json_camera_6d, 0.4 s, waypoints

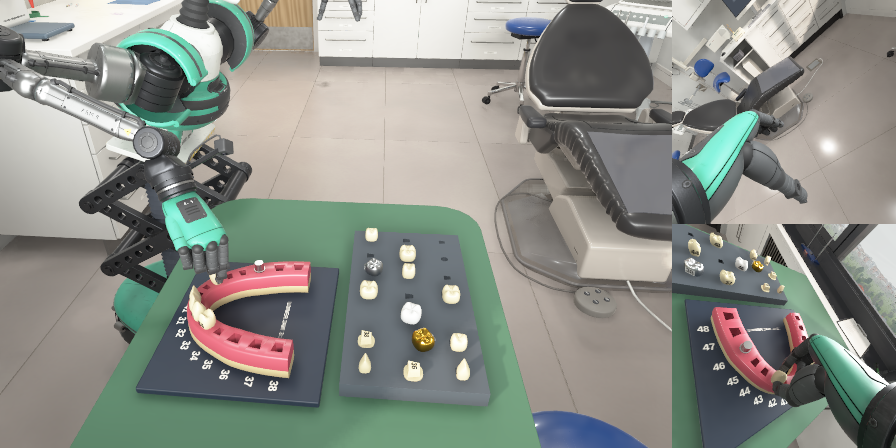R -198 80 811, 1 84 54, 62 42 -66, 6, tips 15 32 124, 16 59 124, 7 45 63, -10 43 55, -22 42 51. L 8 -640 1533, 1 84 54, -99 -5 10, 96, tips 15 12 123, 21 -106 124, 4 -106 125, -13 -107 122, -28 -104 102. Base. Camera 584, -1 -84 -55
{"right": {"position": [-0.198, 0.080, 0.811], "rotation": [0.788, -0.341, 0.513, 0.616, 0.425, -0.663], "gripper": 0.006, "thumb": [0.015, 0.032, 0.124], "index": [0.016, 0.059, 0.124], "middle": [0.007, 0.045, 0.063], "ring": [-0.010, 0.043, 0.055], "little": [-0.022, 0.042, 0.051]}, "left": {"position": [0.008, -0.640, 1.533], "rotation": [-0.112, 0.542, -0.833, -0.994, -0.053, 0.099], "gripper": 0.096, "thumb": [0.015, 0.012, 0.123], "index": [0.021, -0.106, 0.124], "middle": [0.004, -0.106, 0.125], "ring": [-0.013, -0.107, 0.122], "little": [-0.028, -0.104, 0.102]}, "base": [0.000, 0.000, 0.000]}

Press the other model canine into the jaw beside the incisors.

{"right": {"position": [-0.197, 0.091, 0.817], "rotation": [0.788, -0.340, 0.514, 0.616, 0.432, -0.659], "gripper": 0.000, "thumb": [0.017, 0.049, 0.119], "index": [0.018, 0.045, 0.119], "middle": [0.007, 0.045, 0.063], "ring": [-0.010, 0.044, 0.055], "little": [-0.021, 0.041, 0.052]}, "left": {"position": [0.009, -0.639, 1.531], "rotation": [-0.112, 0.544, -0.832, -0.994, -0.055, 0.098], "gripper": 0.096, "thumb": [0.015, 0.012, 0.123], "index": [0.021, -0.106, 0.124], "middle": [0.004, -0.106, 0.125], "ring": [-0.013, -0.107, 0.122], "little": [-0.028, -0.104, 0.102]}, "base": [0.000, 0.000, 0.000]}
